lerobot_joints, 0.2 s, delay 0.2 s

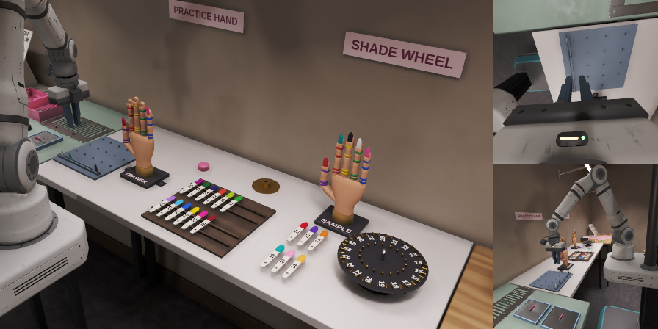R joints -38 23 113 -1 44 129, 433 291 948, 0 -1 -100, 100 0 0, 14. Torso joints 491. Base. Camera -358 -896 1558, 72 49 -49, 58 -82 4
{"j1.pos": -38.3, "j2.pos": 23.1, "j3.pos": 113.5, "j4.pos": -0.9, "j5.pos": 43.7, "j6.pos": 129.0, "grip.pos": 13, "t1.pos": 490.5, "forward.pos": 0.0, "left.pos": 0.0, "turn_left.pos": 0.0}

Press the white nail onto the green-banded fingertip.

{"j1.pos": -44.7, "j2.pos": 33.9, "j3.pos": 110.4, "j4.pos": -0.1, "j5.pos": 35.5, "j6.pos": 134.4, "grip.pos": 13, "t1.pos": 490.6, "forward.pos": 0.2, "left.pos": 0.0, "turn_left.pos": 0.0}
